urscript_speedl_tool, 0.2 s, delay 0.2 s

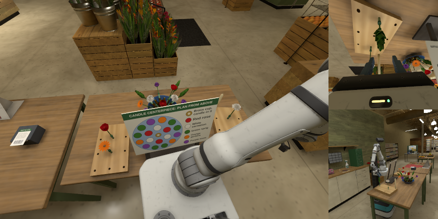R 453 597 323, -24 82 51, -92 -2 -40, 52. Base. Head -14 54. Camera 830, 0 81 59, 100 0 0

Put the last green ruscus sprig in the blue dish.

speedl(in_tool([0.062, -0.003, 0.014, 0.00, 0.00, 0.00]), a=5)
rq_move(134)
set_base([0.000, 0.000, 0.00])
set_head([0.00, 0.00])
